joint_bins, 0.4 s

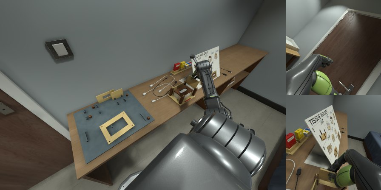R joints 1 50 43 80 13 -78 70, 330 -777 160, 40 -9 -91, -23 -97 0, 0, tips 15 37 124, 24 51 126, 6 53 124, -11 43 56, -22 42 51. L joints -48 11 74 143 108 -25 32, 254 436 388, 90 -44 0, -42 -85 -33, 96, tips 15 12 123, 21 -106 124, 4 -106 125, -13 -107 122, -28 -104 102. Torso joints 421. Base. Head -40 45. Camera 80 -54 633, 54 -45 -71, -64 -77 0

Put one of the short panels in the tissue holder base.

130 127 112 114 123 138 134 0 128 128 128 128 128 128 128 128 128 128 128 128 128 128 128 128 128 128 128 128 128 128 255 128 128 128 128 128 128 128 128 128 128 128 128 128 128 128 128 128 128 128 128 128
